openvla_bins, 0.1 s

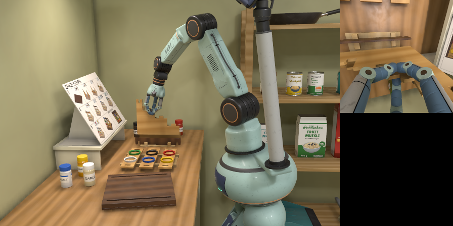R -93 -4 1837, -23 94 25, -78 -33 53, 2, tips 0 -5 146, 5 3 146, -13 8 147. Base. Camera 1445, -3 -97 -23

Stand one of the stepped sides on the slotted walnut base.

127 123 112 128 128 128 47 128 128 128 128 128 128 128 128 128 128 128 128
